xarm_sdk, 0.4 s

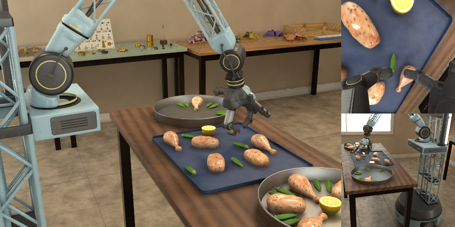R 680 -139 70, 18 7 -98, 92 34 20, 25, tips 0 -25 158, 30 125 157, 0 23 160, -30 123 158. Base. Camera -92 -1344 604, 36 88 -31, 92 -39 -3
arm.set_servo_cartesian([680.1, -139.1, 70.3, 168.7, 0.0, 110.1])
arm.set_gripper_position(140)
arm.move_thumb(0.0, -25.1, 158.0)
arm.move_index(30.3, 124.6, 156.9)
arm.move_middle(0.0, 23.4, 159.8)
arm.move_ring(-30.3, 123.3, 158.3)
base.move(0.0, 0.0, 0.0)

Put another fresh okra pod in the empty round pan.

arm.set_servo_cartesian([675.4, -150.7, 61.0, 168.7, 0.0, 108.1])
arm.move_thumb(0.0, -25.2, 157.4)
arm.move_index(30.3, 124.7, 156.8)
arm.move_middle(0.0, 24.1, 159.7)
arm.move_ring(-30.3, 125.1, 156.5)
base.move(-0.1, 0.0, 0.0)
